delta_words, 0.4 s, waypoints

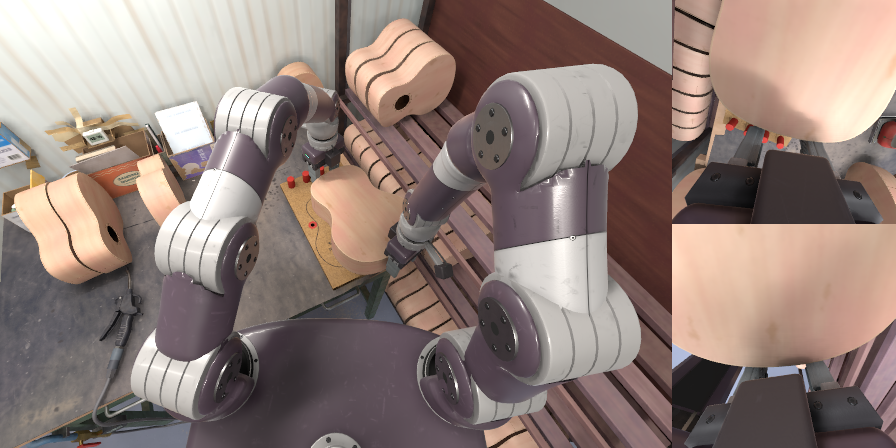R 149 654 292, -1 100 0, 75 1 66, 50. L -30 649 543, 0 100 1, -76 1 -65, 50. Base. Camera 1657, 0 86 52, 100 0 0

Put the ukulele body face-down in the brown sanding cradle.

R left 3 up 2 away 6 tipaway 1 ccw 1 close 1 L right 5 down 1 near 4 ccw 1 close 1 B507489477
